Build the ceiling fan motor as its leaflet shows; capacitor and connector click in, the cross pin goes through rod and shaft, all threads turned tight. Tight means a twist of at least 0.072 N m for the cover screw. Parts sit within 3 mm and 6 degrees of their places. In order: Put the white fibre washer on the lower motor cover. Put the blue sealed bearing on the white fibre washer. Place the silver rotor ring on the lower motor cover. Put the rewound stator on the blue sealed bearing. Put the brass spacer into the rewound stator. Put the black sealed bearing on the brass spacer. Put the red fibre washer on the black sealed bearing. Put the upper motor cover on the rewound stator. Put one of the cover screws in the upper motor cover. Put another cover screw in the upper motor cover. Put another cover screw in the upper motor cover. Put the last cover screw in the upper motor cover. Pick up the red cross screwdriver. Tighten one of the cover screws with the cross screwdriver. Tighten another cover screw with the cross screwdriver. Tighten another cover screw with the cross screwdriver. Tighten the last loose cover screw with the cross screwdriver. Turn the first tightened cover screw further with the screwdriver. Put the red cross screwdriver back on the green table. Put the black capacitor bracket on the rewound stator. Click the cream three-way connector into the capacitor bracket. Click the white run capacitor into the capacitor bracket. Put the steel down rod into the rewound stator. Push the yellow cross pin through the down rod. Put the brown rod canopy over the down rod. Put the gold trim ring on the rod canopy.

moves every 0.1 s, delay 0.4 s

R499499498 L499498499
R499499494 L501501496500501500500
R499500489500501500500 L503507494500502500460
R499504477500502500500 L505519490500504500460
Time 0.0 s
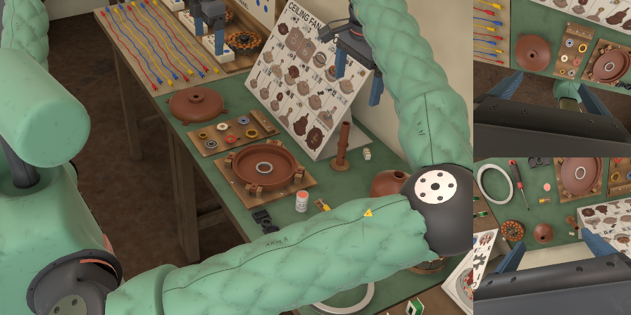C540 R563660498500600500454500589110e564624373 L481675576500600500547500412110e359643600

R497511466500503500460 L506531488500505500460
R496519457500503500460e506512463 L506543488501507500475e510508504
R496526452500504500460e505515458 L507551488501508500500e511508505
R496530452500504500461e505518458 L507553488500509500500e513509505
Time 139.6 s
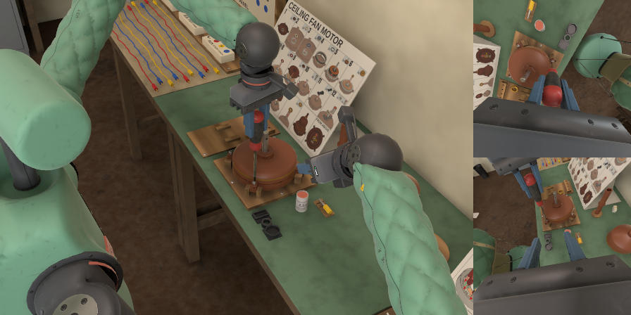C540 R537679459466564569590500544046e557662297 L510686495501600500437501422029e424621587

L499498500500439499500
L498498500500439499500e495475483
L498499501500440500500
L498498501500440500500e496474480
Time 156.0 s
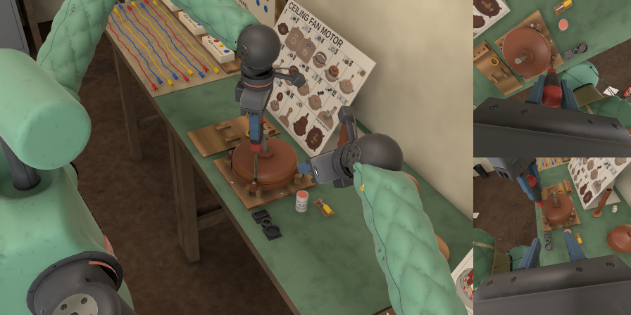C540 R537679459466564569590500544046e557662297 L510687495500600501495501400029e422612583

L498499501500441500500
L499500500500447500500e499475479
L499504501500468500500
L499506500
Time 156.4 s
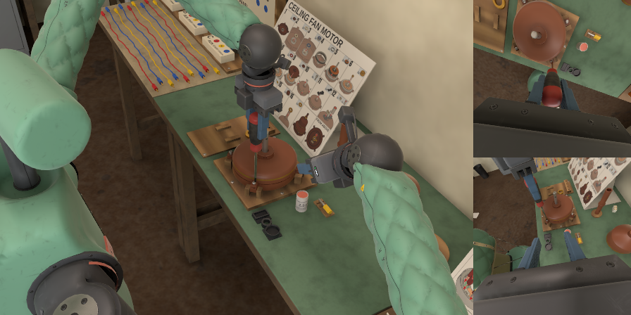C540 R537679459466564569590500544046e557662297 L510687495500600501572501431029e418601576

L499506501500499499500
hold
hold
hold
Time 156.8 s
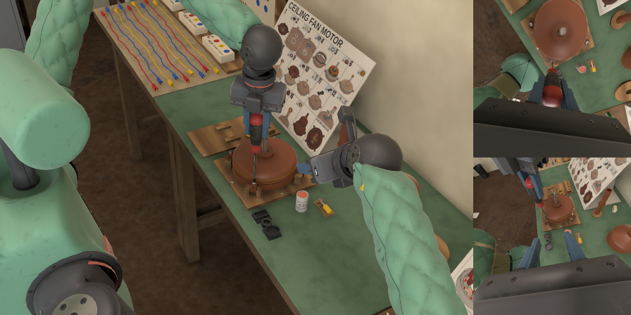C540 R537679459466564569590500544046e557662297 L510687495498600501597502474029e417594570

L499505500500525499500
L499505500500550499500e513529520
L499505501499563499500e513534523
L500505501499565499500e513534523
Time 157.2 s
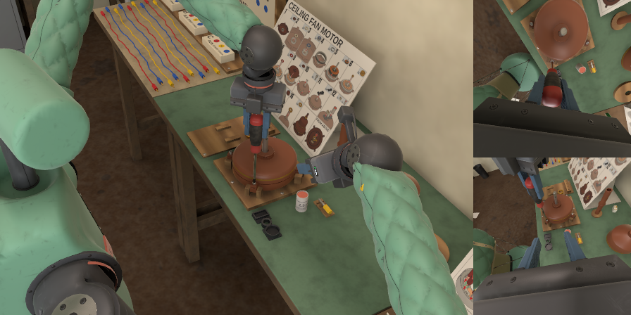C540 R537679459466564569590500544046e557662298 L510687495498600501597502474029e417594570

L500505500499565499500e514534521
L500505500500564499500e513533519
L499505500499564498500e511533518
L499505501499562498500e510532517
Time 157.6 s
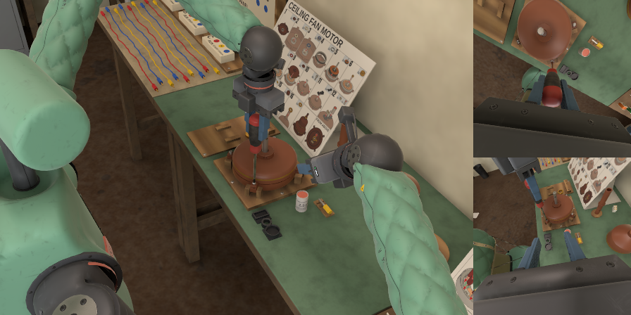C540 R537679459466564569590500544046e557662298 L510688495499600501551502414029e420604578

L499505501499562498500e509531516
L500505500499561498500e510530514
L500505500499561498500e510530513
L500505500499562498500e509530513
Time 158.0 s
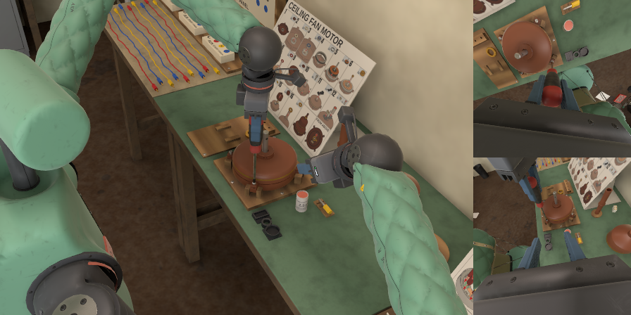C540 R537679459466564569590500544046e557662297 L510688495499600501466501406029e424615584

L500505501499561498500e508530512
L500505500499561498500e508529511
L500505500498562498500e508529510
L500505500498561498500e507529510
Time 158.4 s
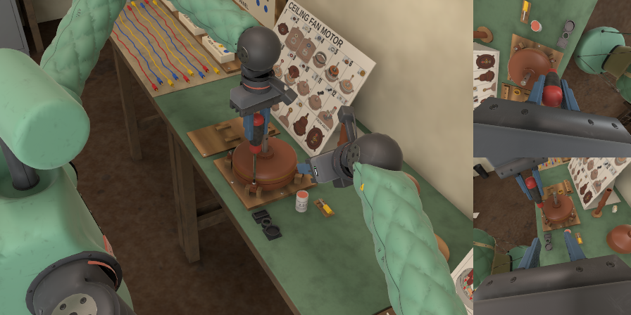C540 R537679459466564569590500544046e557662297 L510688495500600501407500464029e427625589

L500505500498561498500e507529510
L499505500498562498500e507529509
L500505500498561498500e507528509
L500505501497561498500e507528507
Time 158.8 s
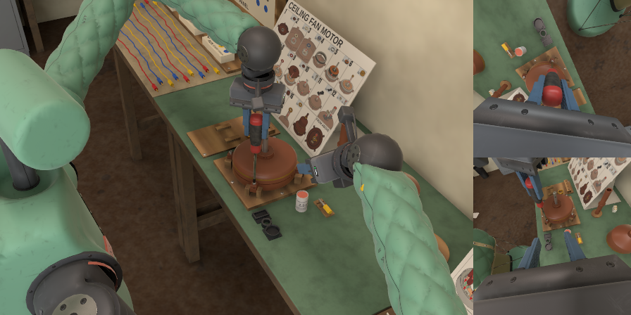C540 R537679459466564569590500544046e557662297 L510688495499600500411499546029e430633591

L500505501497562499500e507528507
L499505500497562498500e507528506
L499505500498554498500e507525505
L499505500498534498500
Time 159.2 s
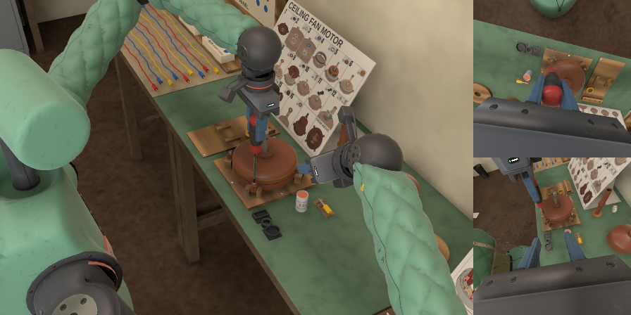C540 R537679459466564569590500544046e557662297 L510688495498600500475499597029e433641593

hold
hold
L500501500
L500496500498500499500
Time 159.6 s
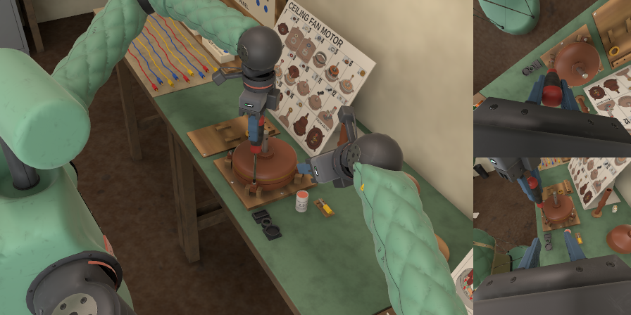C540 R537679459466564569590500544046e557662297 L510688495498600500544500590029e436647595

L500490500498496499500
L498484500499490498500
L495481504499480499500e491490500
L491481509500471500500e485487501
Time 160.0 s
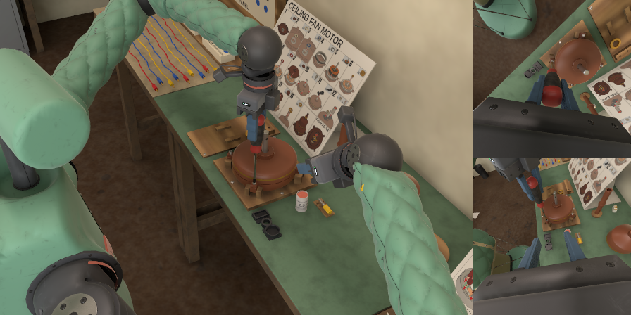C540 R537679459466564569590500544046e557662297 L510688495498600500545501589029e436648595

L486484517500460501500e475488505
L483489523500451501500e468490507
L484492524499445500500e466492507
L488495520500444500500e474493504
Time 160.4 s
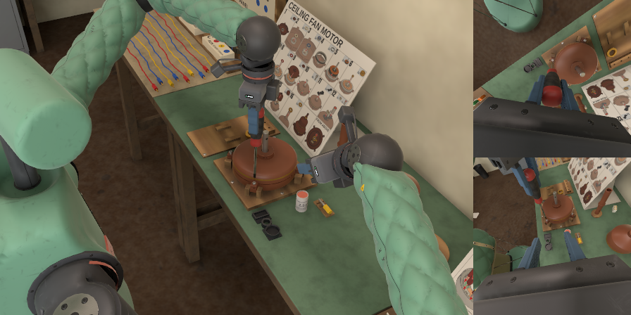C540 R537679459466564569590500544046e557662297 L509681497500600498520502598029e431643595

L492496518500443501500e477492503
L494496518500443501500e479491501
L495496518500443500500e480491500
L496496517500443500500e482492500
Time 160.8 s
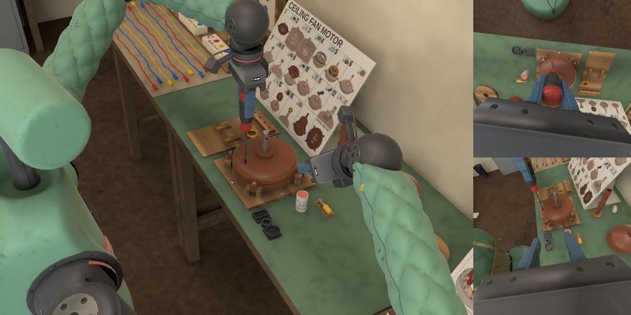C540 R537679460466564569590500544046e557662297 L503678506500600497449503586029e418639597

L497497516500443500500e485492499
L499497517500442500500e486492499
L500498516500443500500e489491498
L501498516500443501500e491490497
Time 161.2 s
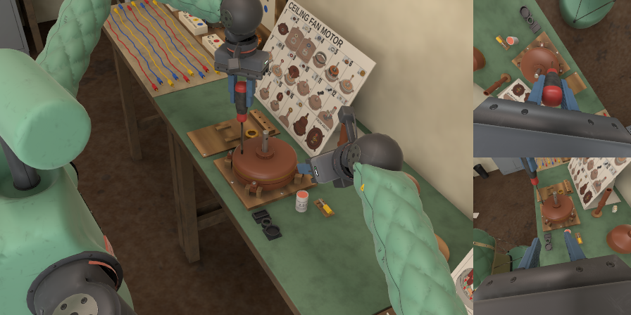C540 R537679459466564569590500544046e557662297 L502677513501600497403502522029e408634598

L502498516500443501500e493490496
L504499515500443500500e495491496
L505499515500443500500e497490496
L506499514500443500500e499488495
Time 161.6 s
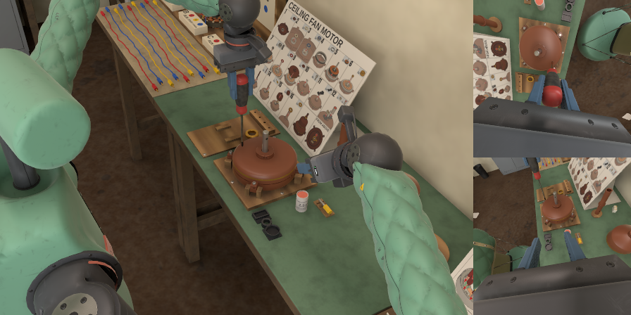C540 R537679460466564569590500544046e557662297 L502677520502600498417501444029e401630597

L507500514500442500500e501487494
L508500514501443500500e503487493
L510500514501443500500e505487493
L511501513500443500500e507486492
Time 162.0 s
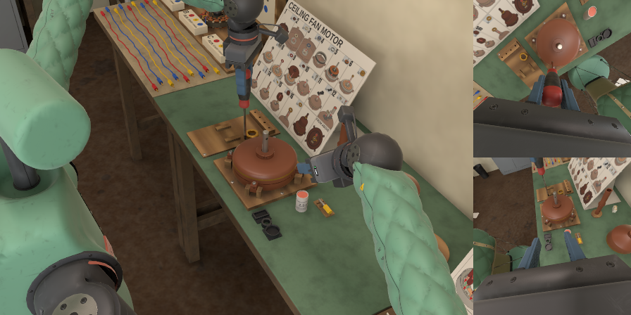C540 R537679460466564569590500544046e557662297 L505677526502600500484500401029e398625595

L512501513500443500500e508484491
L513502513501443500500e510484490
L515502512501442499500e514483488
L518503511501443499500e516483488
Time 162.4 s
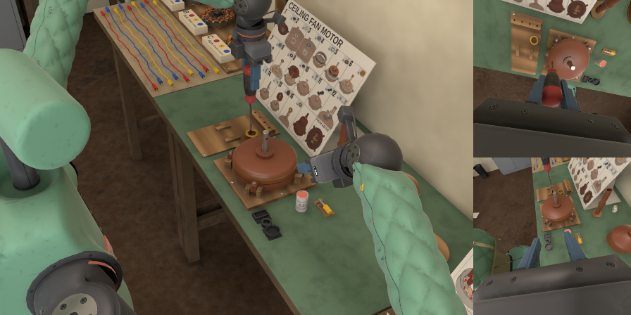C540 R537679460466564569590500544046e557662297 L509678532501600501561500421029e398619592

L519503510500445499500e521496495
L518504509500450500500e522502498
L515505508500461500500
L510504505500472500500
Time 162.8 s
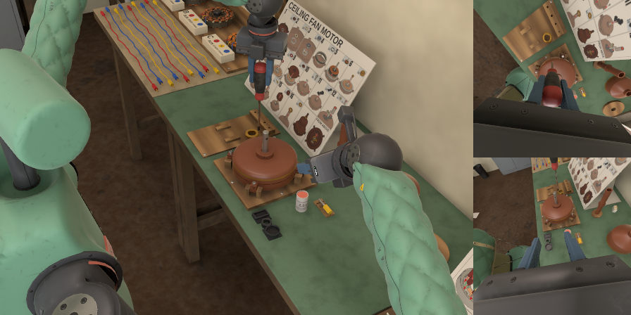C540 R537679460466564569590500544046e557662297 L516679537500600502600501490029e401612588

L504504502500485499500
L501504500
L499503500
hold
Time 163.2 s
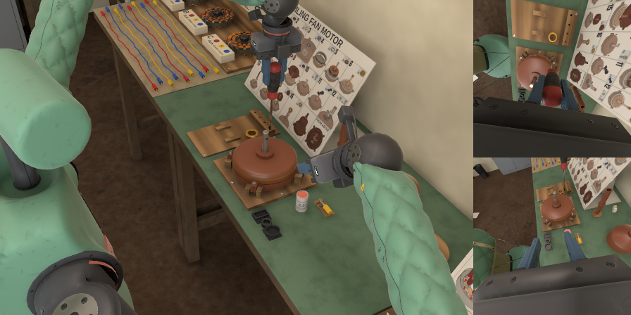C540 R537679460466564569590500544046e557662297 L523682540498600501589501546029e406612586

hold
hold
hold
L500501498
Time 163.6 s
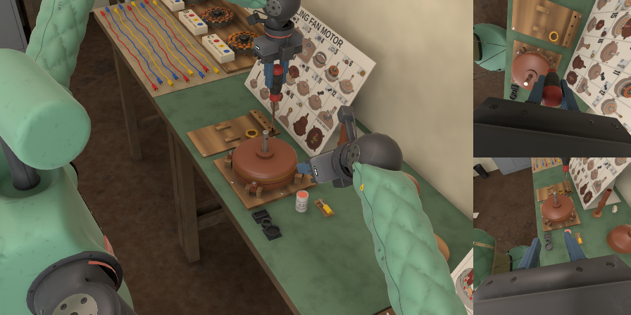C540 R537679459466564569590500544046e557662297 L523683540499600501586501550029e407612586

L502504496
L502507496
L501507498
L500506499
L499504500
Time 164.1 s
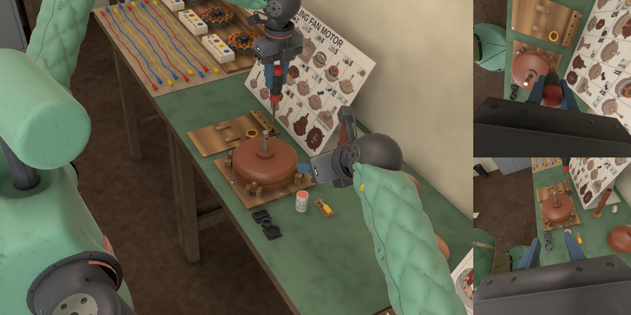C540 R537679459466564569590500544046e557662297 L524684539499600501587501550029e408612586

L499505500499500499500
hold
hold
L499500500
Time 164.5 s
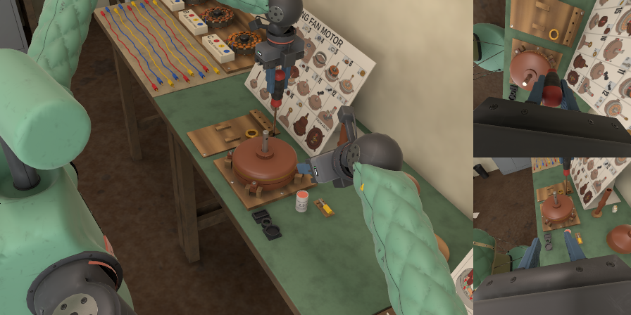C540 R537679459466564569590500544046e557662297 L524686539499600502587500550029e409612586

L499496500e504500499
L499491500e503498498
L498486500500499500500
L497483500500496500500
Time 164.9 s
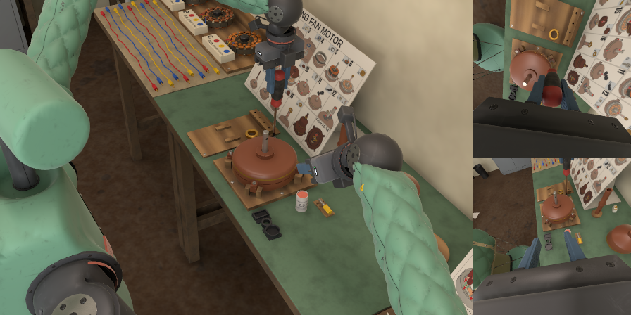C540 R537679459466564569590500544046e557662297 L524686539499600501587501550029e409613586

L497484501500494500500
L497492503500491500500
L497502503500489500500
L498506502500492500500
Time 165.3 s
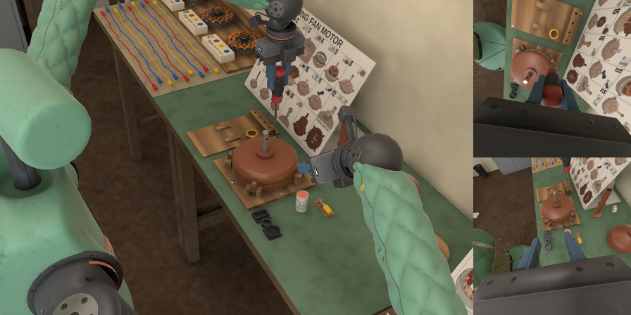C540 R537679459466564569590500544046e557662297 L524682539499600500585501552029e408611586

L498504501
hold
hold
hold
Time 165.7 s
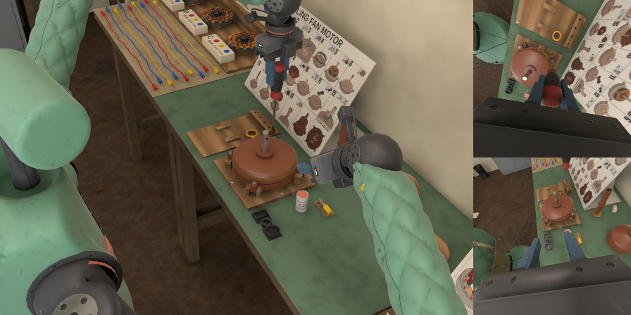C540 R537679460466564569590500544046e557662297 L524682540499600500578501562029e407610585

hold
L499499500
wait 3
L500502498
L501506497
L502509497e511501499
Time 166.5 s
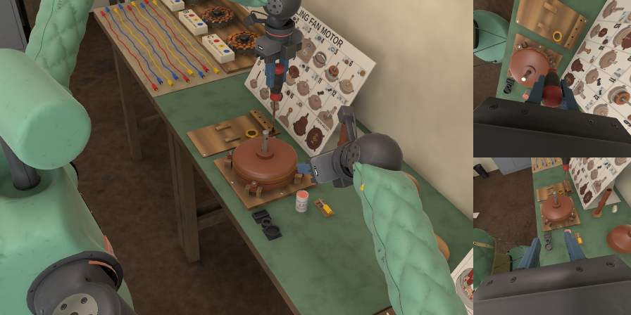C540 R537679460466564569590500544046e557662297 L523682540499600500578501562029e407611586

L501509498e510501499
L499507499
L498505500
hold
L499503500500500500500
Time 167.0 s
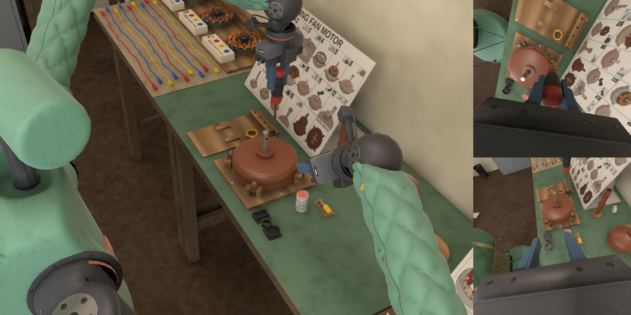C540 R537679460466564569590500544046e557662297 L524685539499600500578501563029e409610585

hold
hold
L499503501500523500500
L499502501499547500500e507520511
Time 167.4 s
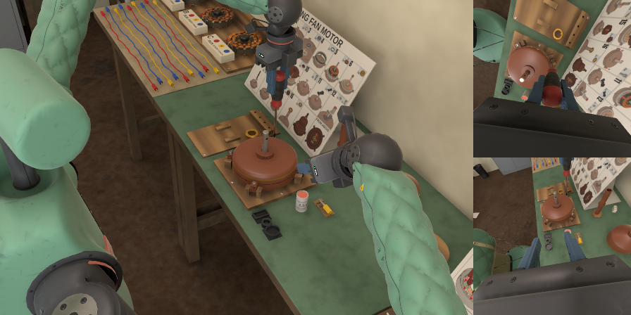C540 R537679459466564569590500544046e557662297 L524686539499600500578500562029e409611586

L499502501499559500500
L499503501499561500500e507522512
L499503500500561499500
L499503500500561499500e507521510
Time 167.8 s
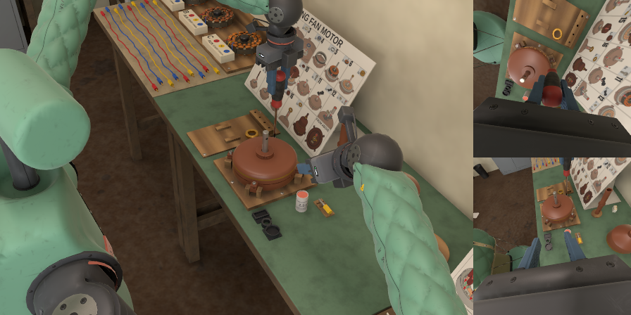C540 R537679459466564569590500544046e557662297 L524686538499600501589501545029e410614587

L499503501499561500500
L499502501499561500500e507520508
L499502500499560500500
L499502500500559499500e507518507
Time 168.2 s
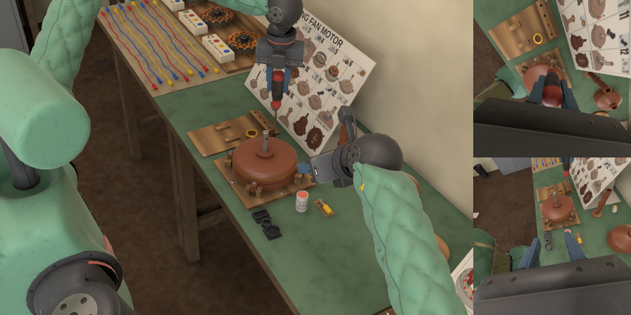C540 R537679459466564569590500544046e557662297 L524686538499600501593501463029e411622592

L499502500500561500500
L499502500499560500500e506516506
L499502500499560500500
L499502500499561500500e506518506
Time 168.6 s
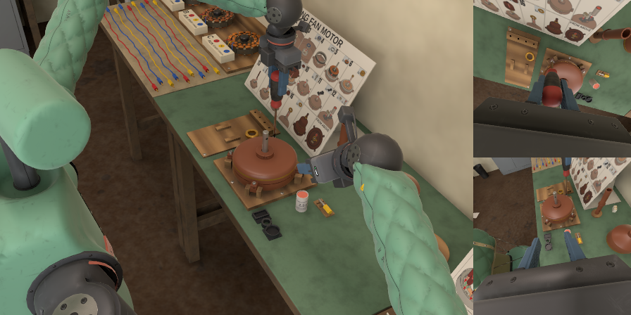C540 R537679460466564569590500544046e557662297 L524687538500600501533501406029e412629595

L499502500499560500500
L499502500499561499500e506517505
L499502501499561499500
L499502500499560499500e506515504
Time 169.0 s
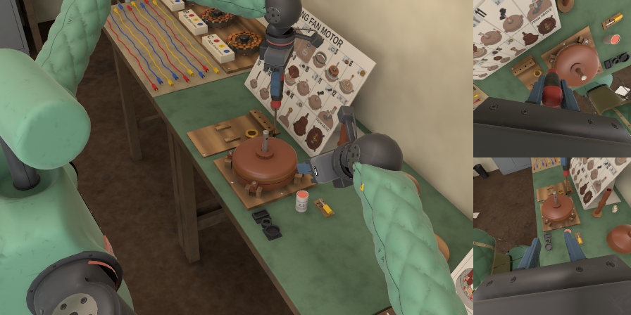C540 R537679459466564569590500544046e557662297 L524687538500600501451501413029e413635597

L499502500499558500500
L499502500499558500500e507514503
L499502500499558500500
L499502500499558499500e507514503
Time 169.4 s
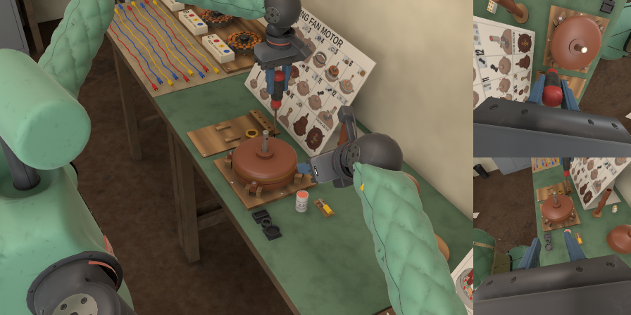C540 R537679459466564569590500544046e557662297 L524687539500600500402500479029e414640599

L499502500499558500500
L499499500499542500500
L499494500500517499500e504504500
L499493500500486499500e501495498
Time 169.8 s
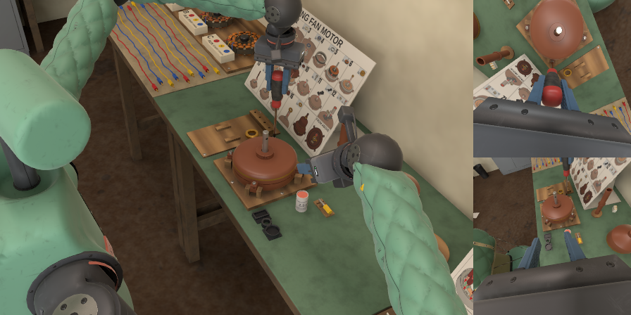C540 R537679459466564569590500544046e557662297 L524687539500600500417500556029e415645600

L499493499500461499500e500490497
L499496499500447500500e501490497
L499498499500442500500e501490497
L499499500500442500500
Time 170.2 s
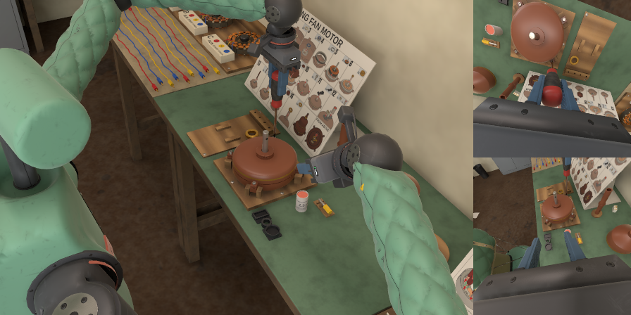C540 R537679460466564569590500544046e557662297 L524686539500600499450500586029e415646601

L499499500501442500500e502489496
L499498500501444500500
L499497499500443500500e502487495
L499498500500443499500
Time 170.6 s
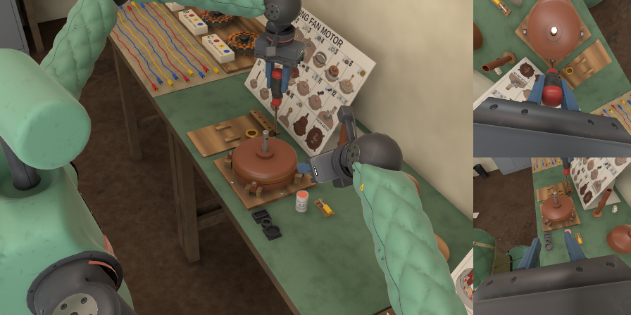C540 R537679460466564569590500544046e557662297 L524685539500600499404501529029e414642600

L499498500500441499500e501488495
L499499500500440500500
L499498500500441500500e503486493
L499499500501441500500
